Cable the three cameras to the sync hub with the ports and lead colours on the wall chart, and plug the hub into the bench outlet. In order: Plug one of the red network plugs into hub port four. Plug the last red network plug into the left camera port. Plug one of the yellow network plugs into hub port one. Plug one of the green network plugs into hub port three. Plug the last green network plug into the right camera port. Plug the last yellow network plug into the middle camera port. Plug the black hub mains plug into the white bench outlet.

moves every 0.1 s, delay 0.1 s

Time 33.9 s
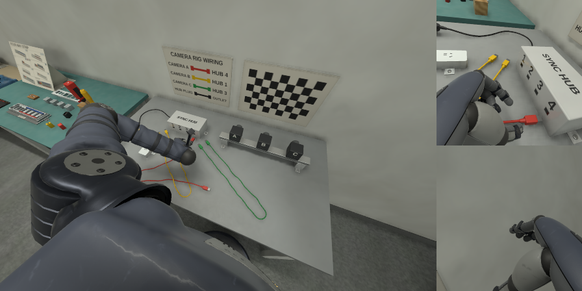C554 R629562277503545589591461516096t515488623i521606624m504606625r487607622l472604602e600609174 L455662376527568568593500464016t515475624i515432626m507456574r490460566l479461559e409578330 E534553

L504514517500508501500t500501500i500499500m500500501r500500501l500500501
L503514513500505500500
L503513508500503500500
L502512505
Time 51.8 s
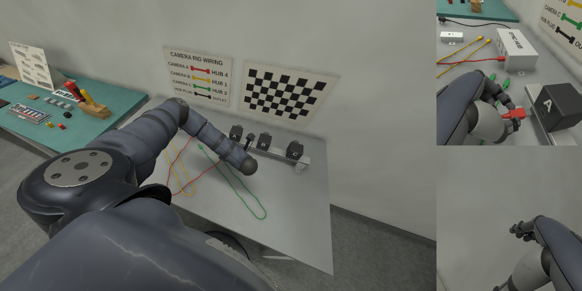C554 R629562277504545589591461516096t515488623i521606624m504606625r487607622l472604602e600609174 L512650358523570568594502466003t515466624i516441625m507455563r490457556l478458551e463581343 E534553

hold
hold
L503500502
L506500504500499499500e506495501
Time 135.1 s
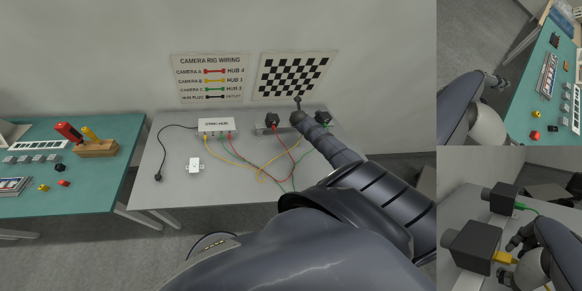C554 R613650394505587549600494501015t515525624i515569626m506543574r490540566l478539560e604602292 L330614257464542583574459553096t515512623i524394624m506394625r490459566l479461560e374534172 E473553

L491519506531465476500
L495523508532462474500
L500527513533460472500
L507530523532460470500
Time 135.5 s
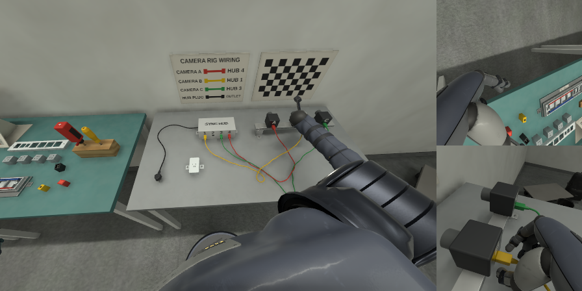C554 R613649394505587549600494501015t515525624i515569626m506543574r490540566l478539560e604602292 L325623260429523567513411545096t515512623i524394624m506394625r490459566l479461560e371549173 E473553

L514529535530463469500
L522525546528467469500e497548530
L530520555526470468500e498542537
L538514562523472467500e501541542
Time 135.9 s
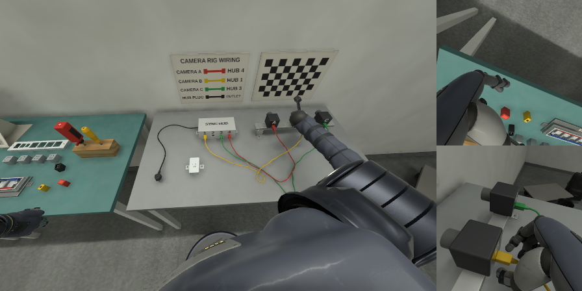C554 R613649394505587549600494501015t515525624i515569626m506543574r490540566l478539560e605602292 L332635275415538536457410494096t515512623i524394624m506394625r490459566l479461560e369571183 E473553

L547507567520475466500e503536548
L553498570517478465500e505529552
L559489570514480465500e507522555
L563481568510483465500e509515556
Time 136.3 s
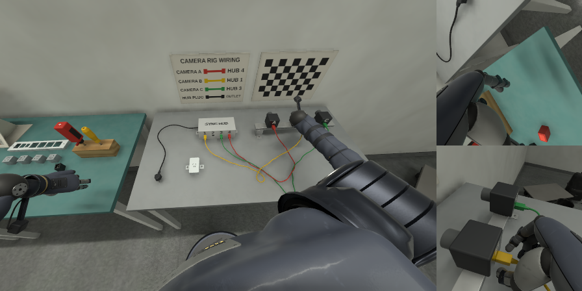C554 R613649394505587549600494501015t515525624i515569626m506543574r490540566l478539560e604602292 L354638304433571521430449451096t515512623i524394624m506394625r490459566l479461560e370587204 E473553

L566473564507487466500e511510556
L568467558505491468500e512504554
L575470544499499472500e513498549
L577484521493510480500e511494540
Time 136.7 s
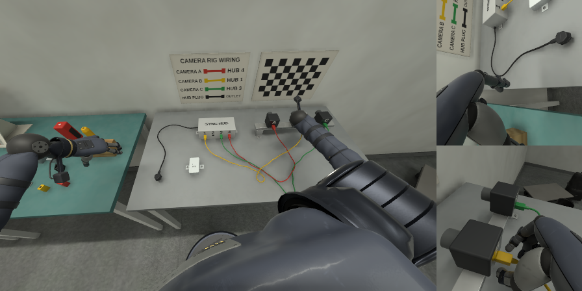C554 R613649394505587549600494501015t515525624i515569626m506543574r490540566l478539560e604602292 L381629329467592520425487435096t515512623i524394624m506394625r490459566l479461560e375591228 E473553

L570499498490520487500e508494527
L558507485489523492500e505494519
L546507481490521494500e504494515
L536506481492518495500e503495511
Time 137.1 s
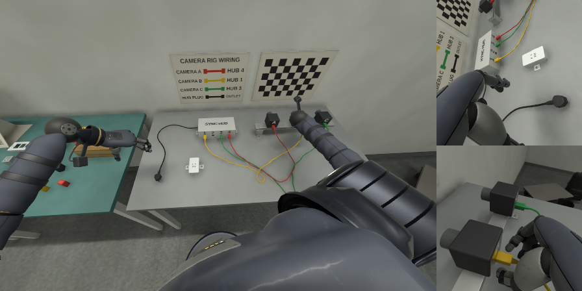C554 R613650394504587549600494501015t515525624i515569626m506543574r490540566l478539560e604602292 L412626331492599510411497455096t515512623i524394624m506394625r490459566l479461560e379589242 E473553

L527504484494514496500e503497508
L518502488495510497500e502497506
L511501492497506498500e501498504
L505501496498503499500
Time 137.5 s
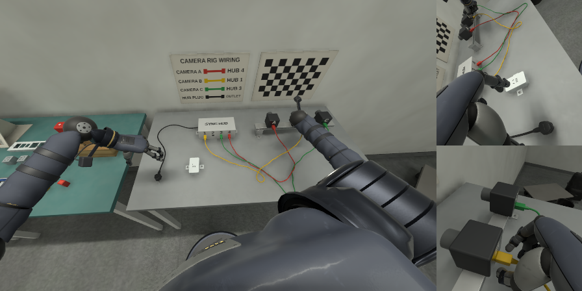C554 R613650394505587549600494501015t515525624i515569626m506543574r490540566l478539560e604602292 L426627324499600501403499477096t515512623i524394624m506394625r490459566l479461560e380587246 E473553

hold
hold
hold
hold
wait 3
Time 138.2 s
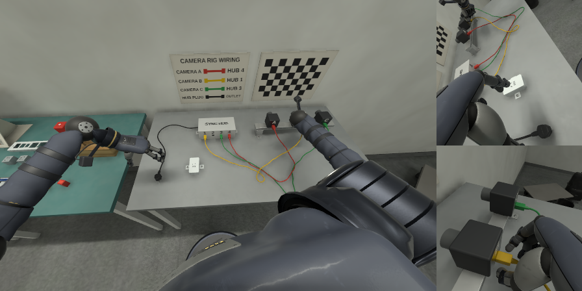C554 R613649394505587549600494501015t515525624i515569626m506543574r490540566l478539560e604602292 L426628323500600500402500479096t515512623i524394624m506394625r490459566l479461560e380587247 E473553

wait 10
R499491493 L500508500t500494502i500503501m500502500
R498482487500499500500 L500517500t500483502i500511501m500511500
R490475487502494501500 L500524499t500483502i500512501m500512500
R481472490504490502500e516487484 L499528499501500500500t500488500i500511500m500512500
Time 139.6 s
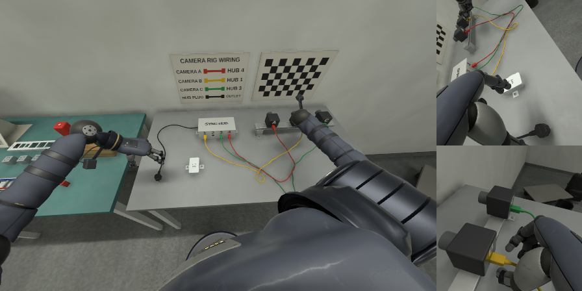C554 R612644390504587549600494503015t515525624i515569626m506543574r490540566l478539560e607600289 L426633323500600499402500479085t515502625i523403626m506401625r490459566l479461560e381588246 E473553

R472470494505486504500 L499531500t500491500i500510500m500512500
R466471498506484504500 L499532500t500496500i500511500m500512500
R463473501506483504500 L500528500t500494500i500509500m500506500
R462475503506483504500e505495493 L500521500t500497500i500503500m500505500
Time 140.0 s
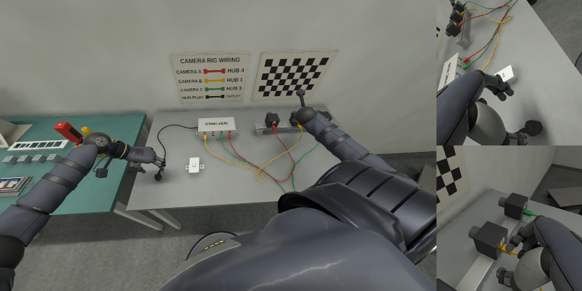C554 R600633389490583555598498521015t515525624i515569626m506543574r490540566l478539560e612596283 L426644323500600500402500479062t515491625i523414626m506414625r490459566l479461560e383593246 E473553

R461476504507482504500e505494496 L500512500i500502500
R461477504507482505500e504495498 Lt500501500m500501500
R460478504506483505500e502496501 Lt500492499i500506499m500504499r500500499l500500499
R461479505506483504500e501496503 Lt499498500i500501500m501501500r500500501l500499500
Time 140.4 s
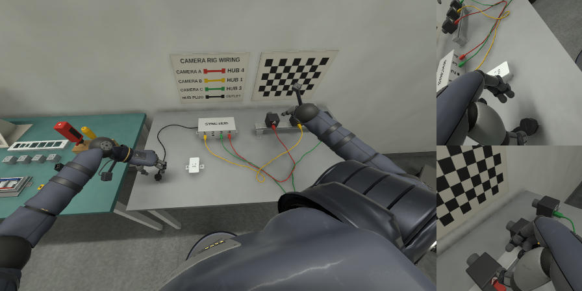C554 R580621390468575557587501548015t515525624i515569626m506543574r490540566l478539560e614594281 L426650323500600500402500479055t516489625i523419626m506419625r490459566l479461560e385596245 E473553

R464482505506485504500e501497504 Lt500490499i500505499m500506499r500500499l500500499
R468486503505487504500e500497505 Lt500502500i500498500m500499500r500500501l500500501
R474490502503491502500
R481493501502495501500
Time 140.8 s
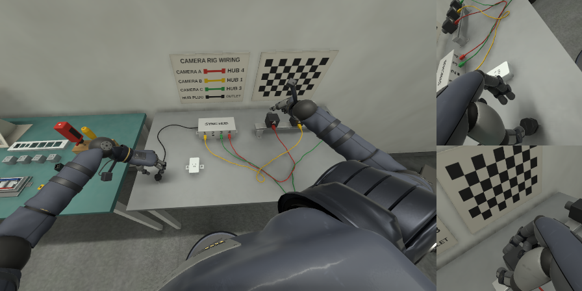C554 R565614392452569554575500566015t515525624i515569626m506543574r490540566l478539560e615592283 L426650323500600500402500479046t515483624i523422625m506422625r490460566l479461559e385596245 E473553

R489496500
hold
hold
hold
L498504502498502499500m500501500
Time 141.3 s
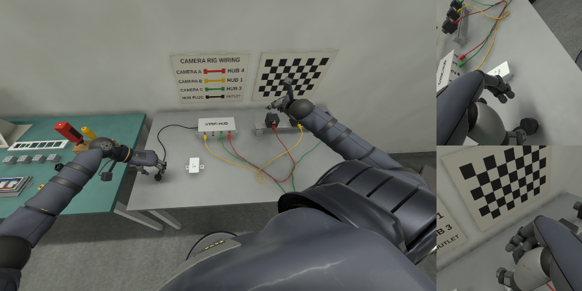C554 R561612392450568554574500568015t515525624i515569626m506543574r490540566l478539560e614592285 L426650323500600500402500479051t515486624i523420625m506420625r490459566l479461560e385596245 E473553

L496508505496504498500t500497500i500503500m500504500
L496509507494505498500t500493500m500502500r500500499l500500499
L496509507493506498500t500497500m500502500r500501500
L496511506492507497500t500493499i500503500m500503500r500500499
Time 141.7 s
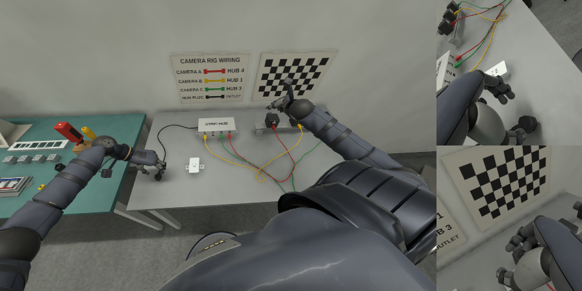C554 R561612392450568554574500568015t515525624i515569626m506543574r490540566l478539560e614592285 L425653325502600495401501483046t515484624i523422625m506423625r490459566l479461560e388596250 E473553

L496512505492507497500t500501500i500501500m500501500r499500500
L497511505493506498500
L498511502494505498500r500500501
L500513499496503499500
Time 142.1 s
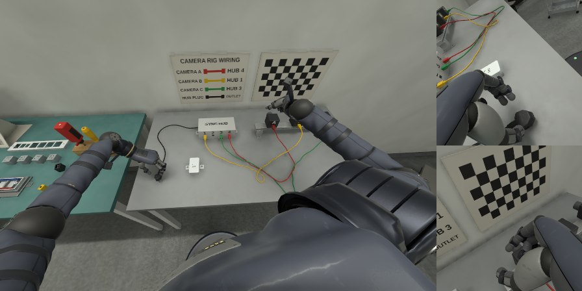C554 R561612392451568554574500568015t515525624i515569626m506543574r490540566l478539560e614592285 L424658327506598483400504493042t515481624i523424625m506424625r490460566l479461559e397594261 E473553

L501516497
L501515496
L500511497
L500506499
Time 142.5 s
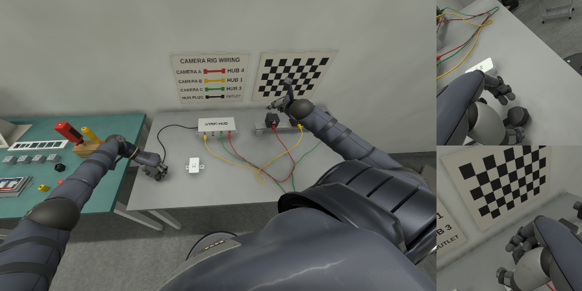C554 R561612392450568554574500568015t515525624i515569626m506543574r490540566l478539560e614592285 L424664326506598479400505495043t515482624i523424625m506424625r490460566l478461559e402596265 E473553

hold
L500500500
Lt500496500i500504500m500504500
Lt500495500i500505500
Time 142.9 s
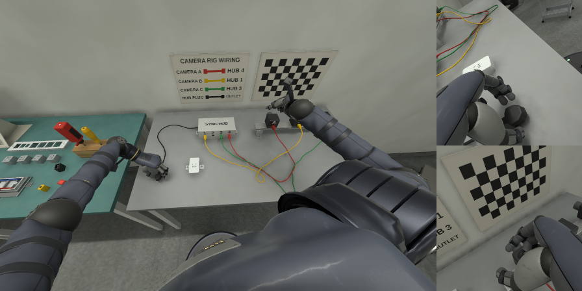C554 R561613392450568554574500568015t515525624i515569626m506543574r490540566l478539560e614592285 L424666326506598479400505495043t515482624i523424625m506424625r490460566l478461559e403596265 E473553

Lt500495500m500504500
Lt500495500i500505500m500504500
Lt500496500i500504500m500504500
Lt500496500i500505500m500504500
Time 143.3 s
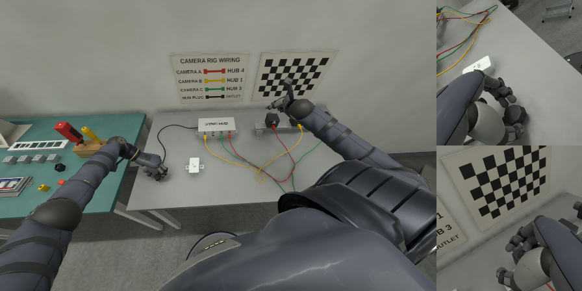C554 R561612392450568554574500568015t515525624i515569626m506543574r490540566l478539560e614592285 L424666326506598479400505495033t515477624i523429625m506429625r490460566l478461559e403596265 E473553

Lt500496500i500505500m500504500
Lt500495500i500505500m500504500
Lt500496499i500501500m500501500
Lt501486496i499505498m500505498r500500498l500500499
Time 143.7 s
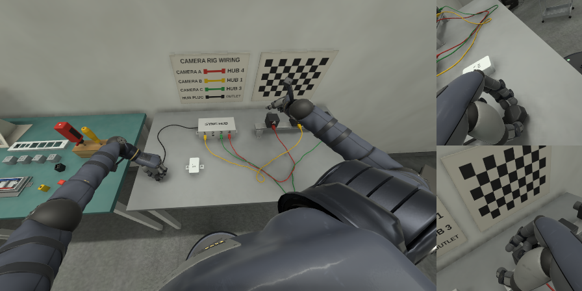C554 R561612392450568554574500568015t515525624i515569626m506543574r490540566l478539560e614592285 L424666326506598480400505495026t515474625i524434626m506433625r490460566l478461559e402596265 E473553

Lt502477492i499510496m500509496r500500497l501500497
Lt502475491i498512496m500512495
Li498513496m500513495r500500497l501499497
Lr500500497
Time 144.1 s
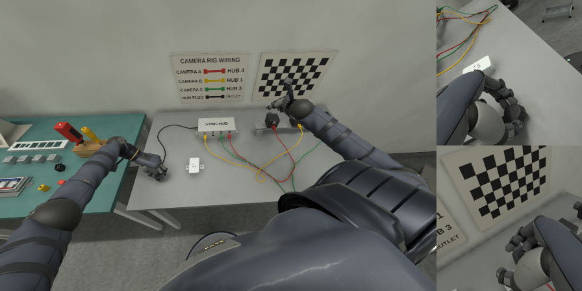C554 R561612392450568554574500568015t515525624i515569626m506543574r490540566l478539560e614592285 L424666326506598479400505495023t516471624i524434625m506433625r490460564l479461557e402596265 E473553

Lr500500497l500499498
Lr500500497l500500498
hold
L500498500r500499497l500499498
L500491500
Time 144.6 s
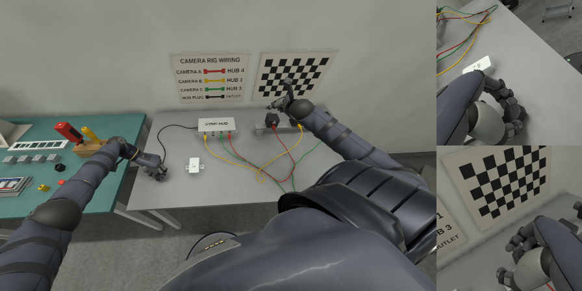C554 R561612392450568554574500568015t515525624i515569626m506543574r490540566l478539560e614592285 L424666326506598479400505495023t516471624i524434625m506433625r490460559l479460553e402596265 E473553

L501483500
L508476502501500500500r499499498l500499499e487493495
L516473505502500500500
L528476510504500501500
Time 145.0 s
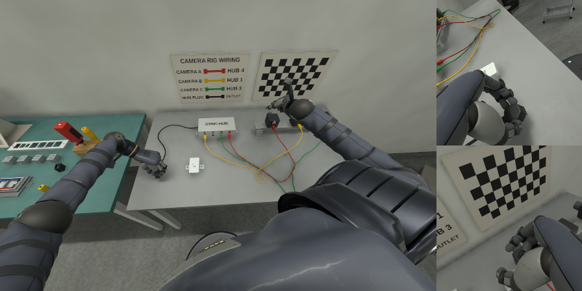C554 R561612392450568554574500568015t515525624i515569626m506543574r490540566l478539560e614592285 L426658326506598481400505496023t516471624i524434625m506433625r490459557l478458552e399594263 E473553

L539482514506500501500r500498499l500500499
L546487516506500500500
L547492516506500500500
L546496516507499501500
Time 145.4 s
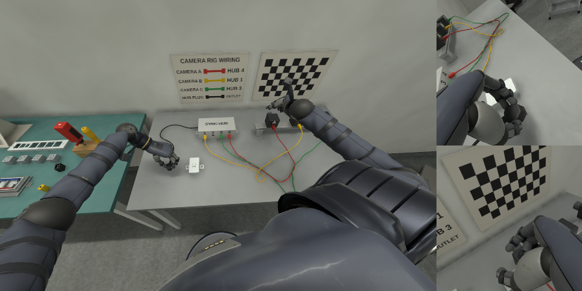C554 R561612392450568554574500568015t515525624i515569626m506543574r490540566l478539560e614592285 L443651333505599488400504496023t516471624i524434625m506433625r490457556l478458551e400594264 E473553

L544499515507499501500e517501511
L539502513506500500500e517500511
L532504511504500500500
L523507508503500500500
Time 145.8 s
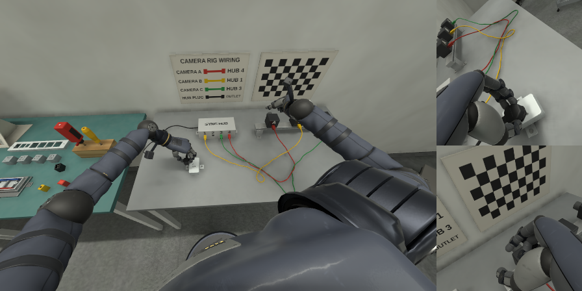C554 R561612392450568554574500568015t515525624i515569626m506543574r490540566l478539560e614592285 L461651339503600497400503496023t516471624i524434625m506433625r490457556l478458551e408595269 E473553

L515508505
L508505502501500500500
hold
hold
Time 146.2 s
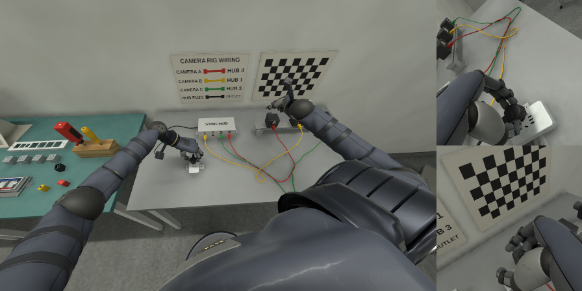C554 R561612392450568554574500568015t515525624i515569626m506543574r490540566l478539560e614592285 L467653341503600499400503495023t516471624i524434625m506433625r490457556l478458551e414596272 E473553

L499500500
hold
hold
L499503501501500501500
L498506501502500501500
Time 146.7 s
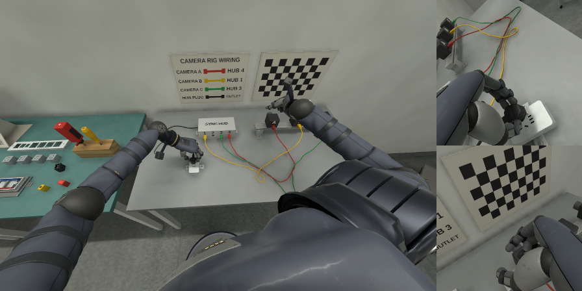C554 R561612392450568554574500568015t515525624i515569626m506543574r490540566l478539560e614592285 L467653342503600499400503495023t516472624i524434625m506433625r490457556l478458551e414596272 E473553

L498507501502501501500
L499507502502501501500
L500506501
L500505500
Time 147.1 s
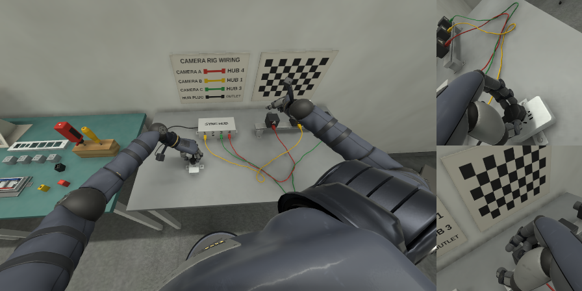C554 R561612392450568554574500568015t515525624i515569626m506543574r490540566l478539560e614592285 L466656342501600502400502496023t516471624i524434625m506433625r490457556l478458551e414597272 E473553

L500504500
L500505500
L500505500
L500505499
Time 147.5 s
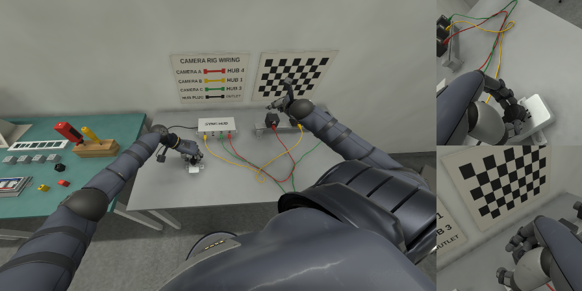C554 R561612392450568554574500568015t515525624i515569626m506543574r490540566l478539560e614592285 L466659343501600502400501496023t516471624i524434625m506433625r490457556l478458551e415597272 E473553

hold
L499502500
hold
hold
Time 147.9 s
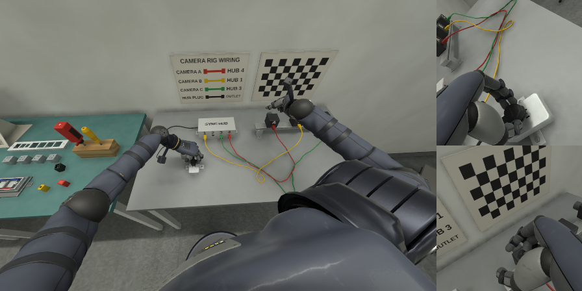C554 R561612392450568554574500568015t515525624i515569626m506543574r490540566l478539560e614592285 L466660343501600502400502496023t516471624i524434625m506433625r490457556l478458551e416598272 E473553

L500505499t501474491i498514496m499514494
L500509499t501472490i498515496m499515494
L499512499i498515495
L499514499t502471489
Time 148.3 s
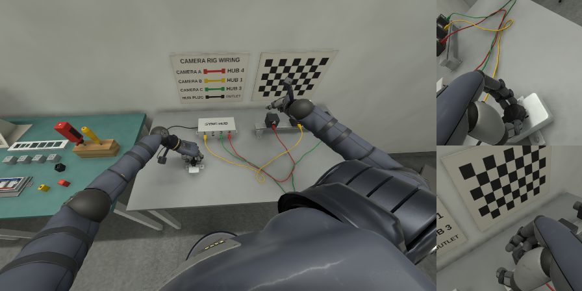C554 R561612392450568554574500568015t515525624i515569626m506543574r490540566l478539560e614592285 L466661342502600502400502496023t516471624i524435625m506433625r490457556l478458551e416598272 E473553

L499514498
L499515497
L499516499
L499517500
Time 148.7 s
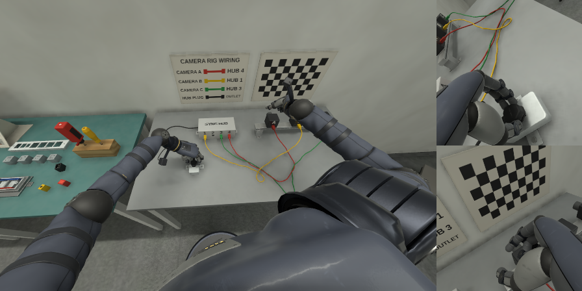C553 R561612392450568554574500568015t515525624i515569626m506543574r490540566l478539560e614592286 L466663343502600503400502496022t515472624i524436625m506433624r490457556l478458551e417599272 E473553

L499517500
L499516499
hold
hold
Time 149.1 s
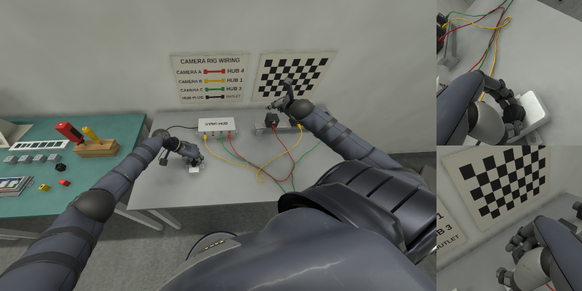C553 R561612392450568554574500568015t515525624i515569626m506543574r490540566l478539560e614593286 L466664344502600503400502496022t515472624i524436624m506434624r490457556l478458551e418599273 E473553

hold
L499509499
L499503499500500500500
L500499500
L501497500
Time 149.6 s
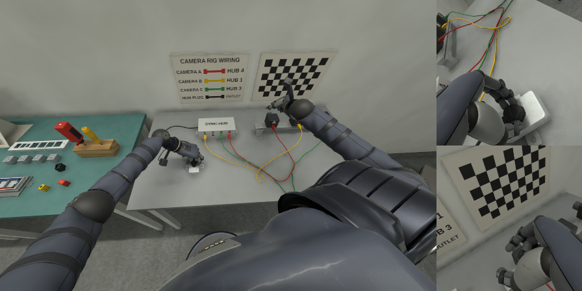C554 R561612392450568554574500568015t515525624i515569626m506543574r490540566l478539560e614592285 L466664343502600503400502496022t515472624i524436624m506434624r490457556l478458551e417600271 E473553

L501496500
hold
L501497500
hold
Lt502477492i498511497m500510496
Lt501492498i499504499m500504499
Lt500501500i500499500m500499500
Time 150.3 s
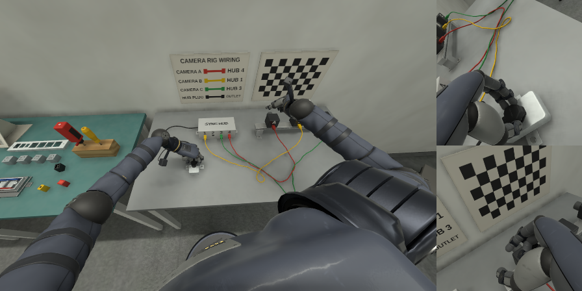C554 R561612392450568554574500568015t515525624i515569626m506543574r490540566l478539560e614592285 L467664342502600503400502496023t515472624i524435625m506433625r490457556l478458551e417600271 E473553

Lt500502500i500498500m500498500
Lt500502500i500497500m500497500
Lt500503500i500496500m500495500
Lt500509499i500492500m500492500r500502504l501502504
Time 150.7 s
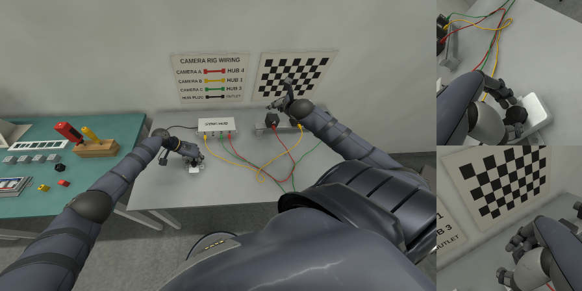C554 R561612392450568554574500568015t515525624i515569626m506543574r490540566l478539560e614592285 L467663342502600503400502496030t515476625i524433625m506431625r490457556l478458551e417599271 E473553

Li500492500m500494500r500501503l500501503
Lt500504500r500502507l501502506
Lr500501504l500501503
Lr500500504l500500502
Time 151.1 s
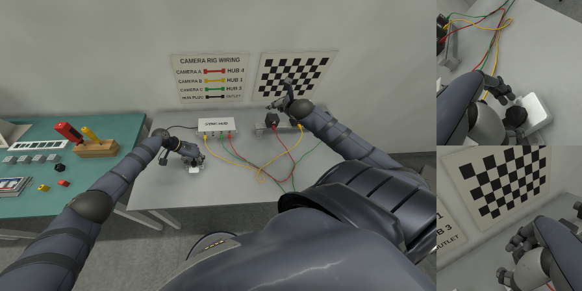C554 R561612392450568554574500568015t515525624i515569626m506543574r490540566l478539560e614592285 L467663342502600503400502496044t515484624i524424625m506424625r490459561l478460555e417599271 E473553

Lr500500502l500500502
Lr500500502l501501503
Lr500500502
Lr500500502l501500502
L500498500t500504500i500495500m501495500r500501501
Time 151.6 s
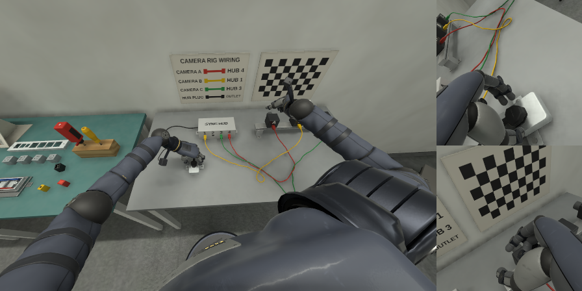C554 R561612392450568554574500568015t515525624i515569626m506543574r490540566l478539560e614592285 L467663342502600503400502496044t515483624i524424625m506424625r490459565l479461559e417599271 E473553

L500490500t500508500i500492500m501492500
L499479499m500493500
L500468495e482490498
L500462491e477488496
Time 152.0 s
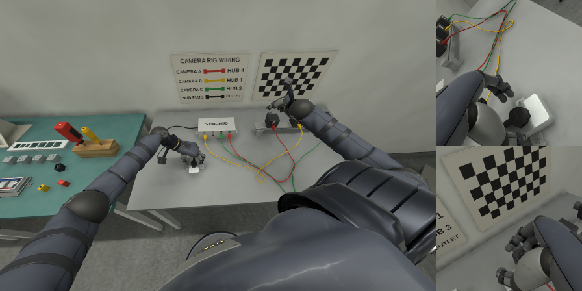C554 R561612392450568554574500568015t515525624i515569626m506543574r490540566l478539560e614592285 L467660342502600503400502496055t515488624i524418625m507418625r490460566l479461560e415598271 E473553

L500458482e474489492
L501458475e473491488
L501463473e476493488
L501471474e480494489
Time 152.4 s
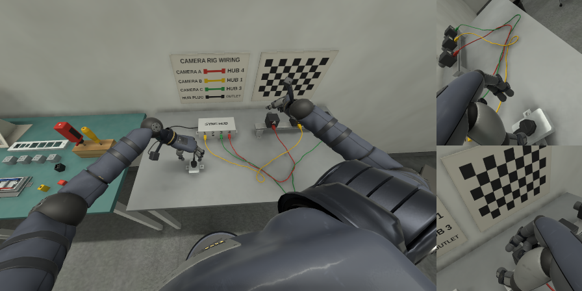C554 R561612392450568554574500568015t515525624i515569626m506543574r490540566l478539560e614592285 L467641335502600503400502496059t515491624i524416625m506416625r490460566l479461560e404594267 E473553

L501479478
L501487483
L500494491
L500498497
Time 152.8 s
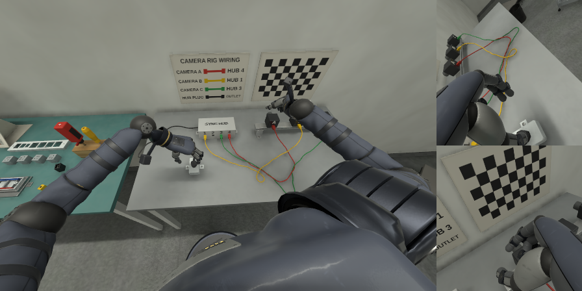C554 R561612392450568554574500568015t515525624i515569626m506543574r490540566l478539560e614592285 L467631326502600504400502496059t515491624i524416625m506416625r490460566l479461560e397592263 E473553

hold
hold
hold
hold
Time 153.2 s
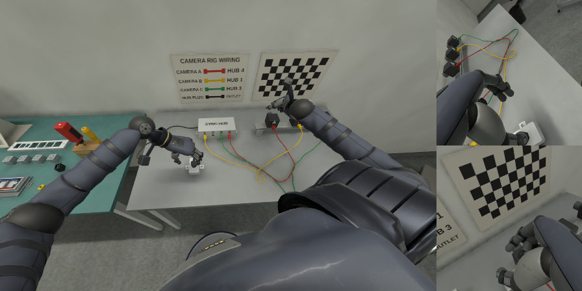C554 R561612392450568554574500568015t515525624i515569626m506543574r490540566l478539560e614592285 L467630325502600503400502496059t515491624i524416625m506416625r490460566l479461560e396592263 E473553

hold
hold
hold
hold
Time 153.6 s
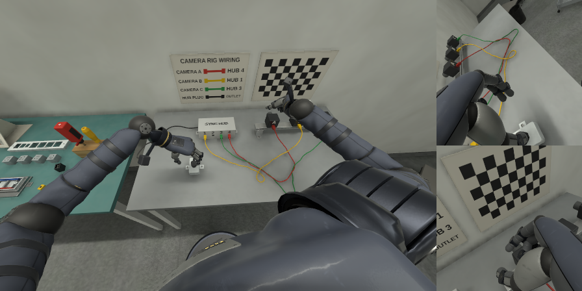C554 R561612392450568554574500568015t515525624i515569626m506543574r490540566l478539560e614592285 L467630325502600503400502496059t515491624i524416625m506416625r490460566l479461560e396592263 E473553

done
